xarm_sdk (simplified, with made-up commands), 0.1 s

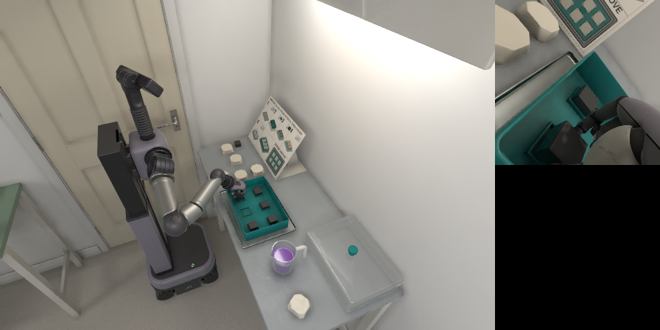R 393 -237 42, 0 -1 -100, 100 -2 0, 21, tips 13 16 105, 13 61 106, 5 37 53, -8 36 47. Base. Camera 132 -1125 1099, 24 69 -68, 93 -36 -3
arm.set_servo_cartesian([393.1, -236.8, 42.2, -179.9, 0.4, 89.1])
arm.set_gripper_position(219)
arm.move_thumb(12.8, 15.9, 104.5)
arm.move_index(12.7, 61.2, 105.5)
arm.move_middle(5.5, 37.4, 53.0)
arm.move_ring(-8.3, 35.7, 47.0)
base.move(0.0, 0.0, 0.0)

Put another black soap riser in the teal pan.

arm.set_servo_cartesian([394.4, -236.5, 42.7, -179.9, 0.4, 89.1])
arm.set_gripper_position(60)
arm.move_thumb(13.8, 30.5, 101.6)
arm.move_index(14.4, 46.3, 102.3)
arm.move_middle(5.5, 37.4, 52.9)
arm.move_ring(-8.2, 35.7, 47.0)
base.move(0.0, 0.1, 0.0)
